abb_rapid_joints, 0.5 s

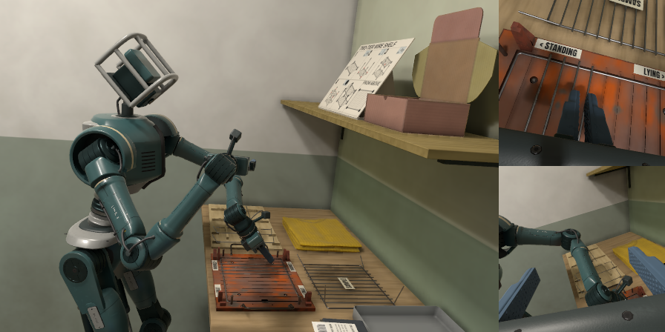R joints 39 28 3 108 -65 89 -34, 417 -148 442, -2 100 -9, 100 1 0, 110. L joints 69 13 -100 86 -151 81 103, 546 40 68, 62 19 -76, 29 -96 0, 8. Torso joints 448. Base. Camera 600 -1332 691, -11 97 -21, 99 13 9
T_ROB_R: MoveAbsJ [38.9,28.0,2.8,107.5,-64.7,89.2,-33.9], vmax, fine, tool0;
T_ROB_R: g_MoveTo 110.0;
T_ROB_L: MoveAbsJ [69.3,12.7,-100.0,85.7,-150.7,81.2,103.4], vmax, fine, tool0;
T_ROB_L: g_MoveTo 8.2;
Set_torso [448.4];
Set_base [0.0,0.0,0.0];

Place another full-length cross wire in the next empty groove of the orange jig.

T_ROB_R: MoveAbsJ [38.8,28.0,2.9,107.6,-64.7,89.2,-34.0], vmax, fine, tool0;
T_ROB_L: MoveAbsJ [70.1,27.3,-99.0,99.8,-149.3,91.5,113.2], vmax, fine, tool0;
T_ROB_L: g_MoveTo 9.1;
Set_torso [449.5];
